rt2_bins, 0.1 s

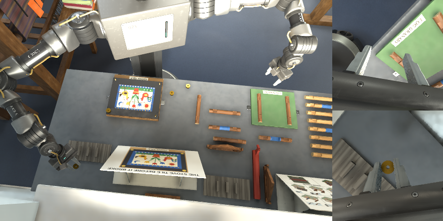R 545 -481 78, 37 17 -91, 57 -81 8, 24. L 360 605 123, 0 0 -100, 98 19 0, 63. Base. Camera 776 -99 1179, -34 10 -94, 26 97 1

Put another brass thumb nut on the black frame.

0 117 148 132 129 131 125 223 128 128 128 128 128 128 110 128 128 128
